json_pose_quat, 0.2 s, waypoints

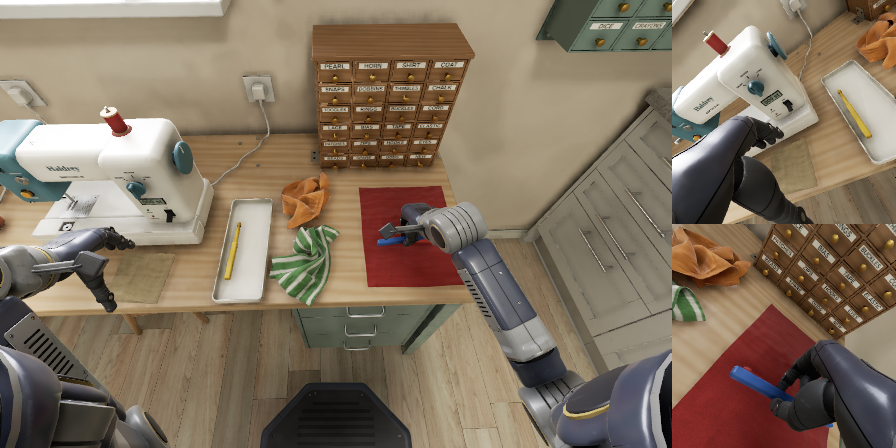R 483 -166 302, 0 1 -100, 100 9 0, 2, tips 15 35 124, 16 59 125, 6 45 63, -11 43 56, -22 42 51. L 330 380 430, 0 0 -100, -98 -17 0, 96, tips 15 12 123, 21 -106 124, 4 -106 125, -13 -107 122, -28 -104 102. Base. Head 0 55. Camera 104 1 903, 57 0 -82, 0 -100 0
{"right": {"position": [0.483, -0.166, 0.302], "rotation": [0.003, -0.674, -0.739, -0.003], "gripper": 0.002, "thumb": [0.015, 0.035, 0.124], "index": [0.016, 0.059, 0.125], "middle": [0.006, 0.045, 0.063], "ring": [-0.011, 0.043, 0.056], "little": [-0.022, 0.042, 0.051]}, "left": {"position": [0.330, 0.380, 0.430], "rotation": [0.000, 0.766, -0.643, -0.001], "gripper": 0.096, "thumb": [0.015, 0.012, 0.123], "index": [0.021, -0.106, 0.124], "middle": [0.004, -0.106, 0.125], "ring": [-0.013, -0.107, 0.122], "little": [-0.028, -0.104, 0.102]}, "base": [0.000, 0.000, 0.000], "head": [0.001, 0.961]}

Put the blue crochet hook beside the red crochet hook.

{"right": {"position": [0.484, -0.173, 0.282], "rotation": [0.002, -0.690, -0.724, 0.000], "gripper": 0.000, "thumb": [0.016, 0.049, 0.120], "index": [0.018, 0.045, 0.120], "middle": [0.006, 0.044, 0.063], "ring": [-0.011, 0.043, 0.055]}, "left": {"position": [0.330, 0.379, 0.430]}}
